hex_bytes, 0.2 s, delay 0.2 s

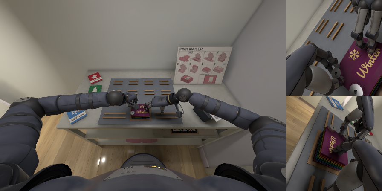R 71 555 306, -15 99 3, -97 -16 17, 96, tips 16 -9 124, 24 103 125, 6 102 125, -10 40 66, -21 39 59. L -70 546 344, 0 100 0, -45 0 -89, 15, tips 20 -31 124, 24 -63 126, 5 -60 125, -10 -43 56, -22 -42 51. Base. Head 0 52. Camera 616, 0 79 61, 100 0 0

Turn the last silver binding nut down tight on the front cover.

80080080080080080000E8008008008008008008008008008008008008008008007FD8018048038008BBFD67F180C80B7FE7F37FD800800800800800800800800800800800800800800
